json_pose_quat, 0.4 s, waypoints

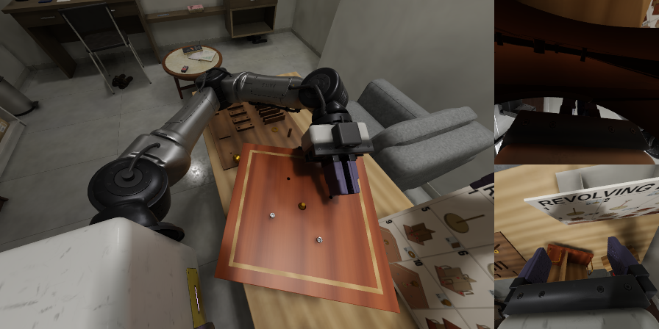R 627 4 299, 0 0 -100, 0 -100 0, 94. L 369 126 315, -24 -92 -30, 97 -25 1, 8. Base. Head 71 58. Camera 182 65 573, 17 50 -85, 95 -33 0
{"right": {"position": [0.627, 0.004, 0.299], "rotation": [0.000, 1.000, 0.000, 0.000], "gripper": 0.094}, "left": {"position": [0.369, 0.126, 0.315], "rotation": [0.362, 0.640, 0.492, -0.465], "gripper": 0.008}, "base": [0.000, 0.000, 0.000], "head": [1.239, 1.009]}

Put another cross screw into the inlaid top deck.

{"right": {"position": [0.627, 0.005, 0.300]}, "left": {"position": [0.369, 0.126, 0.313], "rotation": [0.362, 0.641, 0.492, -0.465], "gripper": 0.000}}
